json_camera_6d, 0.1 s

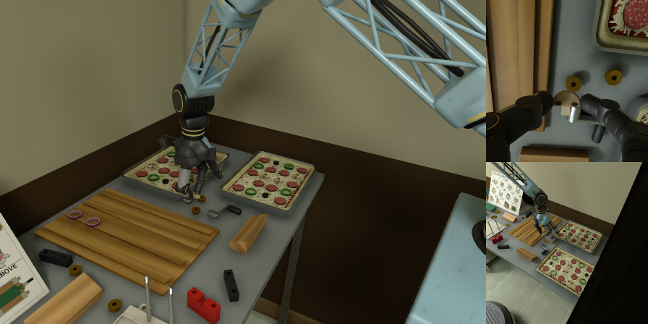R -142 84 1009, -7 87 49, 37 -43 82, 30, tips 0 -28 176, 30 112 166, 0 25 178, -30 113 167. Camera 1515, 8 -88 -46
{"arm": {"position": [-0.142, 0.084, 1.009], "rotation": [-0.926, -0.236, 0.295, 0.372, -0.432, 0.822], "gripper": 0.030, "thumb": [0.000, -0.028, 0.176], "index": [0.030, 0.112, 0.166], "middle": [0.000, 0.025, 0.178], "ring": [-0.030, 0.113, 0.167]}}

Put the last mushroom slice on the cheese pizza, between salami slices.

{"arm": {"position": [-0.105, 0.066, 1.049], "rotation": [-0.928, -0.232, 0.290, 0.366, -0.435, 0.823], "gripper": 0.015, "thumb": [0.000, -0.025, 0.175], "index": [0.030, 0.112, 0.166], "middle": [0.000, 0.021, 0.177], "ring": [-0.030, 0.118, 0.163]}}
